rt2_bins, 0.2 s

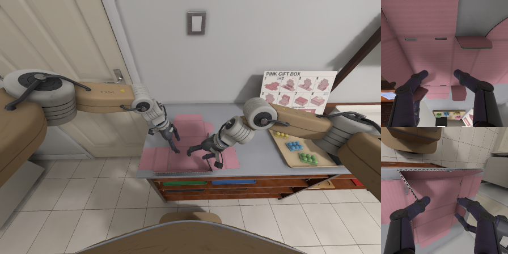R 366 -30 108, 10 49 -87, -6 87 48, 57, tips 0 -37 146, 0 37 147. L 454 62 73, 1 -35 -94, 100 5 -1, 53, tips 0 27 146, 0 -42 150. Base. Head 0 49. Camera 98 0 606, 66 0 -75, 0 -100 0

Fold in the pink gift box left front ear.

0 132 126 128 120 112 171 134 128 127 128 128 129 128 116 133 144 120 143 164 159 128 126 128 128 130 127 128 128 128 128 128
